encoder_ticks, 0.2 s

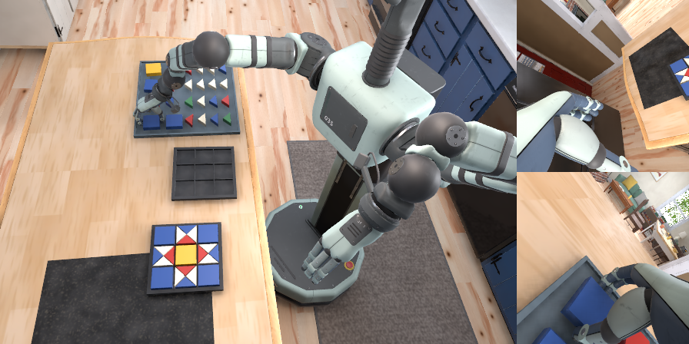R joints 110 9 -50 98 -39 24 12, 500 -494 23, 1 1 -100, 89 -45 1, 54, tips 13 3 105, 20 70 105, 5 70 105, -9 34 56. L joints 172 45 46 104 73 -26 -39, 474 282 412, -1 1 -100, -100 0 1, 81, tips 13 10 103, 18 -89 104, 3 -89 105, -11 -90 102. Torso joints 827. Base. Camera 760 390 1021, -38 -42 -82, -82 57 8
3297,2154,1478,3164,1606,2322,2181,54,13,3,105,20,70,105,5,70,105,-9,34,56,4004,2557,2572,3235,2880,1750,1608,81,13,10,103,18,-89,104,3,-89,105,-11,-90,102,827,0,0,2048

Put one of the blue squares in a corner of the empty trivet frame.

3299,2154,1477,3164,1604,2320,2180,37,13,14,105,19,65,105,5,67,104,-9,34,53,4015,2557,2572,3235,2880,1750,1608,81,13,10,103,18,-89,104,3,-89,105,-11,-90,102,827,0,0,2048
